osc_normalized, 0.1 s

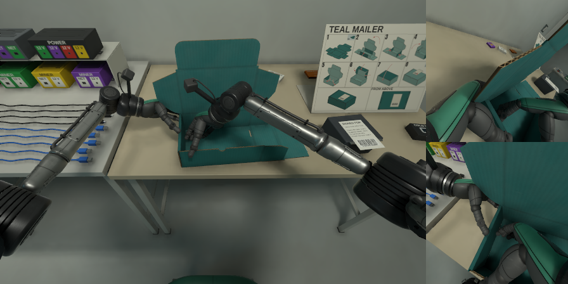R 507 69 833, -42 47 -78, 90 17 -39, 96, tips 17 -13 122, 22 99 126, 4 106 125, -13 107 122, -28 104 102. L 581 88 857, -43 -80 -41, -90 37 22, 90, tips 15 5 124, 21 -99 125, 4 -100 125, -13 -99 122, -27 -93 108. Base. Head 0 42. Camera 141 0 1279, 64 0 -77, 0 -100 0

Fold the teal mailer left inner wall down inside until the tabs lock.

[0.000, 0.000, 0.000, 0.000, 0.000, 0.000, -0.78, 0.000, 0.000, 0.000, -0.004, -0.010, 0.002, 0.000, 0.000, 0.000, 0.000, 0.000, 0.000, 0.000, 0.000, 0.000, -0.002, -0.001, -0.016, 0.000, -0.082, 0.010, -0.49, -0.004, 0.029, -0.002, 0.000, -0.013, -0.002, 0.000, 0.000, 0.000, 0.000, 0.000, 0.000, 0.000, 0.000, 0.000, 0.000, 0.000, 0.000, 0.000, 0.000]
